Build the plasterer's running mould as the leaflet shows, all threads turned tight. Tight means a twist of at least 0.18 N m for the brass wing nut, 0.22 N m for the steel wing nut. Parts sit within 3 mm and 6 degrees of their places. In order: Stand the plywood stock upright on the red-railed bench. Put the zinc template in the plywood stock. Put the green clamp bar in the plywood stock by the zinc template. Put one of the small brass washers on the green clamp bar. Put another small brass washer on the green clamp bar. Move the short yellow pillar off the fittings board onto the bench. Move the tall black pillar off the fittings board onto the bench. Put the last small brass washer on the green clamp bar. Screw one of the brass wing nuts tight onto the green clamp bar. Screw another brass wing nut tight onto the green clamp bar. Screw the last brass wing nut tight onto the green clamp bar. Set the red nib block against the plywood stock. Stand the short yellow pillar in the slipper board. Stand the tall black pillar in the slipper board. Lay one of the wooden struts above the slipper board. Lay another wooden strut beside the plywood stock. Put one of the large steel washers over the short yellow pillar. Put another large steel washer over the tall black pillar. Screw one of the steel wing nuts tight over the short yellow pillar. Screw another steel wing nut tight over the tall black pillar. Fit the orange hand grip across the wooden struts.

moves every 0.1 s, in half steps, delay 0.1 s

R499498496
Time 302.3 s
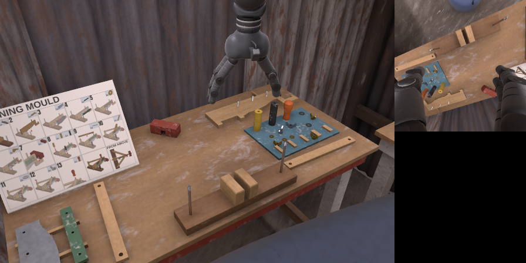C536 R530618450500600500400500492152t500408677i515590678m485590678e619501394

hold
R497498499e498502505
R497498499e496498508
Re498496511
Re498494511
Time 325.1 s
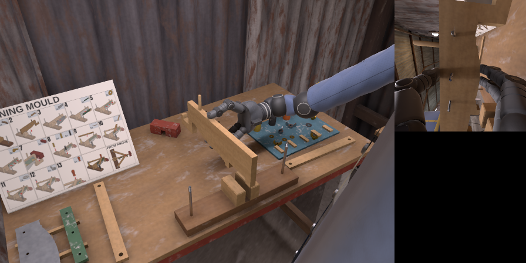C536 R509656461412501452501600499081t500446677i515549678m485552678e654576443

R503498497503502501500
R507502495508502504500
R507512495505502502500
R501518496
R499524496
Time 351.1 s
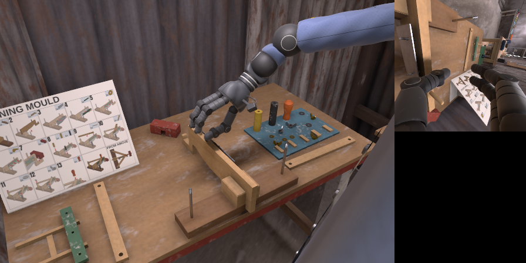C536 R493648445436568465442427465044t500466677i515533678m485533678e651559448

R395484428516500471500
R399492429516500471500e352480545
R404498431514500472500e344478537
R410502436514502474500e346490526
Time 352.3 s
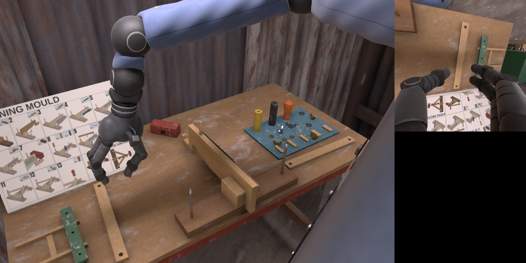C536 R436657408482598489415479452044t500466677i515533678m485533678e550550452

R422544445511502482500
R421550443511502482500
R422558445511500483500e364522418
R425566448510500486500e373524413
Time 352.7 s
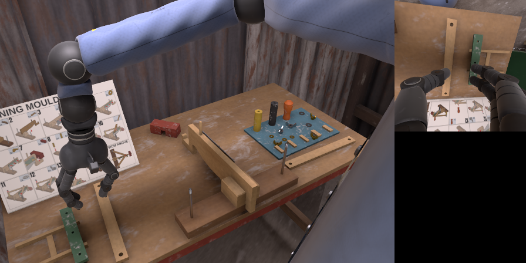C536 R421666398494600495413493451044t500466677i515533678m485533678e519554437

R441562459507500491500e403516428
R466550474505500496500e444514454
R485528488
R497510497
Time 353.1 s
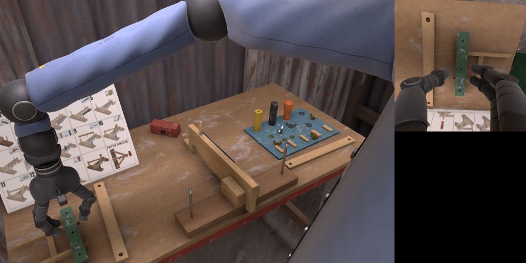C536 R411679390501600500413501451044t500466677i515533678m485533678e505557426

hold
hold
hold
hold
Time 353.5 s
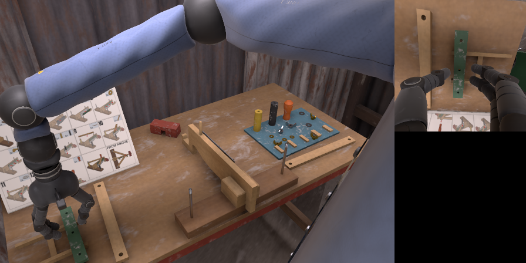C536 R411679390500600500413500451044t500466677i515533678m485533678e505557426

R501498496
R503500497
hold
hold
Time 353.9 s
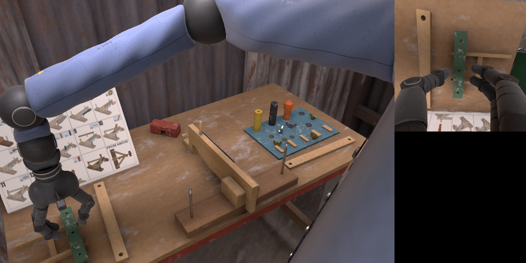C536 R411680390500600500413500451044t500466677i515533678m485533678e506557426

hold
R498520505
R495542510503498501500
R498548505
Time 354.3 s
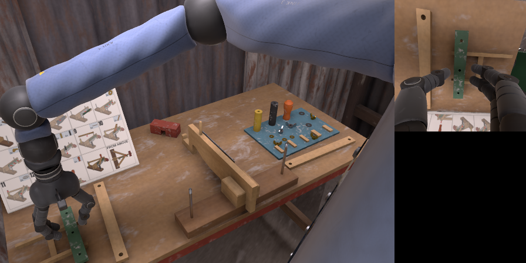C536 R411684392500600500413500451044t500466677i515533678m485533678e505560426

R497534499501500502500
R499516498
R501504497t500504500i500496500m500496500
Rt500505500i500495500m500495500
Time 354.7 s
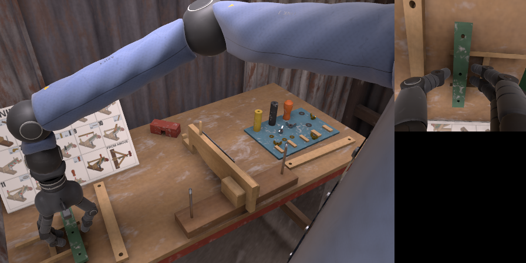C536 R410689392500600500413500451043t500467677i515533678m485533678e505563425

Rt500505500
Rt500505500i500495500m500495500
Rt500505500i500495500m500495500
Rt500505500i500495500m500495500
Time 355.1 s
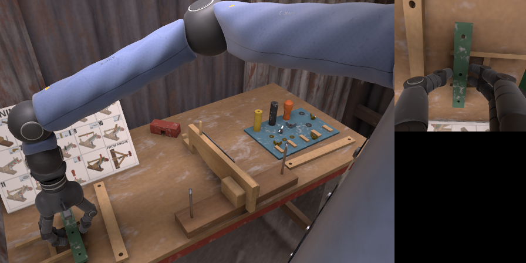C536 R410689392500600500413500451030t500474677i515526678m485526678e505563425

Rt500501500i500500501m500499500
Rt500506498i500496499m500496499
Rt500513495i500490497m500491497
Rt500518493i500486495m500486495
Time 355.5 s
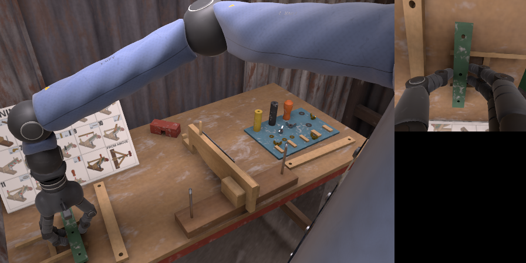C536 R410689392499600500413500451028t500475676i515525678m485525678e505563425

Rt500516494
Rt500517494i500486495m500486495
Rm500486496
hold
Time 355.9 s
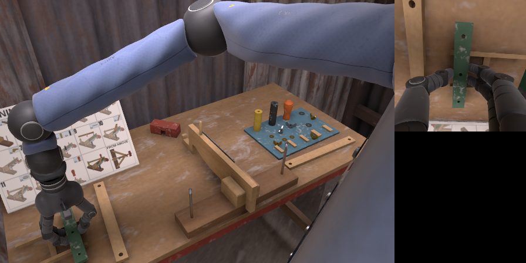C536 R410689392499600500413500451026t500476676i515525678m485525678e505563425

hold
R499476498
R502452499
R515432507497500503500e527460529
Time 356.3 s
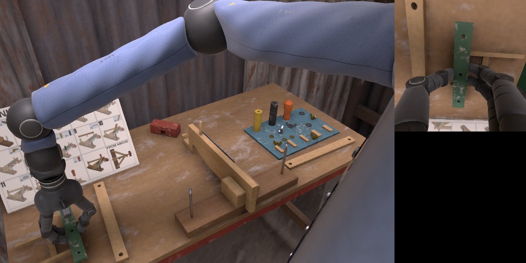C536 R410685392499600500413500451026t500476676i515525678m485525678e506561426

R534424518494500508500e558454552
R552416535491500516500e591444574
R567416540488500519500e620454583
R573420545488500519500e638470581
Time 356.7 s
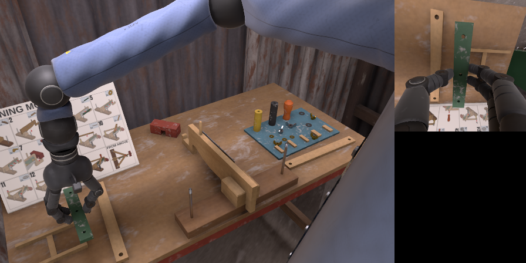C536 R422666399487599494414486451026t500476676i515525678m485525678e525549441

R573426545486500520500e641484572
R572434543486500520500e651494564
R570440544486498522500e654502555
R570446544486498522500e655506544
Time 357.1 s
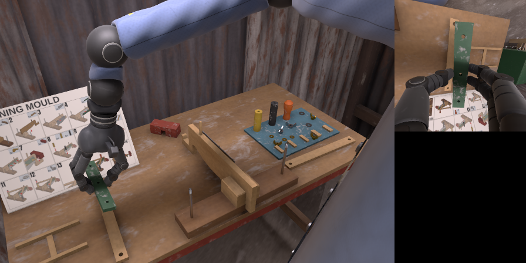C536 R435654408474596486417470452026t500476676i515525678m485525678e556546455

R573448547484500522500e662510535
R573452547485500524500e663516524
R575460546485500524500e661522514
R576460548485500524500e662522503
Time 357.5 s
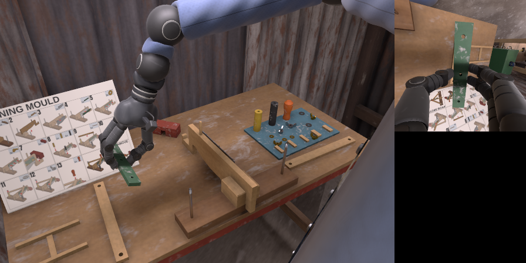C536 R451643418458588477424452456026t500476676i515525678m485525678e591548460

R576466550483498525500e661526493
R581470550484498527500e659528483
R586474553484500527500e658530473
R592478557483500529500e660530462
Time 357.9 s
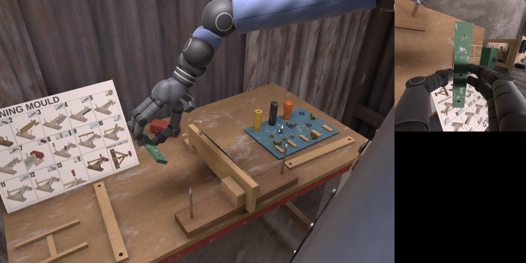C536 R469637429442575468435434462026t500476676i515525678m485525678e625553457

R596484564481500532500e653530453
R604494568479498532500e639524450
R606502567479498532500
R603512566481500532500
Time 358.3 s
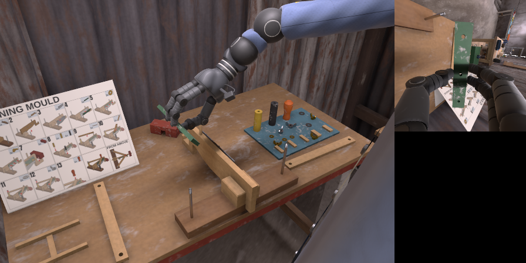C536 R493635445426552457455414474026t500476676i515525678m485525678e655558446

R601522567481500532500
R599532565481500532500e559528463
R598544563481500530500
R593556561482500527500
